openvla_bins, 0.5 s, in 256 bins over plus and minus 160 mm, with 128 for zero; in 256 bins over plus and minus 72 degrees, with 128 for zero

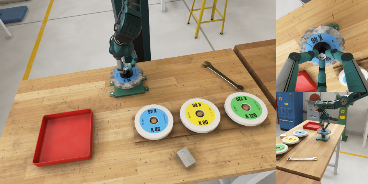R -56 -105 833, 8 63 77, 69 52 -50, 19, tips 0 -19 152, 16 9 152, -14 8 153. Base. Camera 697, -9 -63 -77

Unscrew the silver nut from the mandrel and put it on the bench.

129 129 128 120 69 55 1 128 133 126 121 124 124 135 124 124 128 128 128
